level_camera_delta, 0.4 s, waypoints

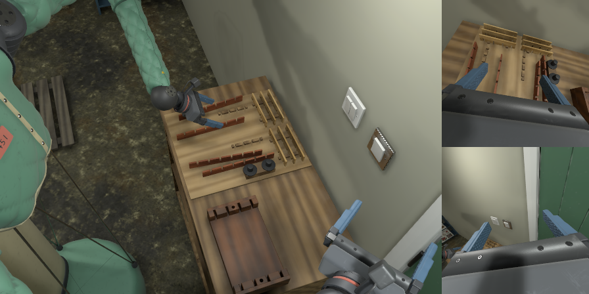R 262 593 266, 63 12 76, 77 -7 -63, 110. L -20 1127 950, 78 60 19, 27 -5 -96, 110. Camera 1285, 0 81 58, 100 0 0

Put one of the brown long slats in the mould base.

R500500500500500500500 L484514535505494502500
